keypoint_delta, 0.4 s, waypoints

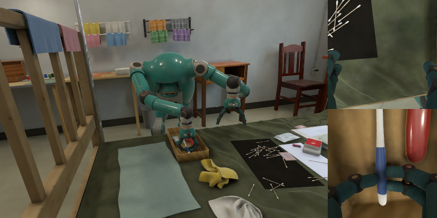R 102 575 922, 2 100 -1, 100 -2 10, 10, tips 0 -15 129, 12 12 130, -12 12 130. L 363 442 991, 0 100 0, -99 0 12, 126, tips 0 75 145, 12 -74 147, -12 -74 147. Base. Camera 597, -2 32 95, 100 6 0

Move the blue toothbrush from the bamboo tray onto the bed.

R500473504510499501491500499t500503499i500497499m500497499 L500499500 B500500500
